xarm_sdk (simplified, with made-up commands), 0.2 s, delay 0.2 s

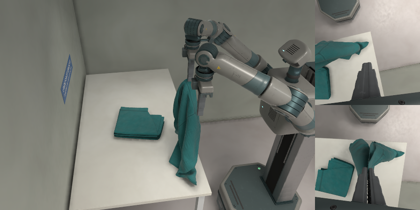R 609 3 1302, 0 0 -100, 10 100 0, 3. L 632 273 1304, 0 0 -100, 8 100 0, 0. Base. Camera 926 1118 2007, -11 -79 -60, -99 14 -1
right.set_servo_cartesian([609.0, 3.4, 1302.4, -179.9, 0.0, 174.5])
right.set_gripper_position(21)
left.set_servo_cartesian([631.9, 272.6, 1304.4, -179.9, 0.1, 175.6])
left.set_gripper_position(0)
base.move(0.0, 0.0, 0.0)

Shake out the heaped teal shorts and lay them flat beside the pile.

right.set_servo_cartesian([609.5, 1.1, 1309.4, -179.6, 0.1, 175.9])
right.set_gripper_position(22)
left.set_servo_cartesian([629.6, 271.1, 1309.2, -179.9, -0.1, 175.9])
left.set_gripper_position(8)
